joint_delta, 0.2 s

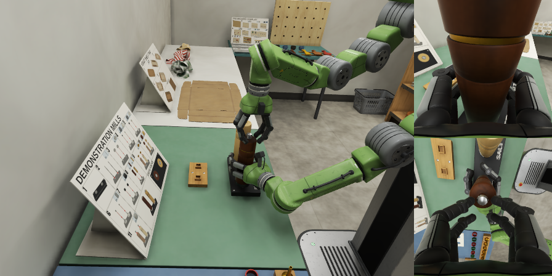R joints -27 48 16 48 57 -145 -103, 608 72 1028, 0 0 -100, -99 -13 -1, 27, tips 18 -21 147, 18 22 147, -18 22 147, -18 -22 146. L joints 5 13 32 17 118 -80 -5, 632 13 899, 46 -88 -10, -89 -46 0, 24, tips 18 20 147, 18 -20 146, -18 -20 146, -18 20 146. Torso joints 772. Base. Camera 787 821 1480, -4 -85 -52, -100 2 5

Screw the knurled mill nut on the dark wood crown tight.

R500484493543540452234501t500500500i500500500m500500500r500500500 L500501499500500500500501t500500500i500500500m500500500r500500500
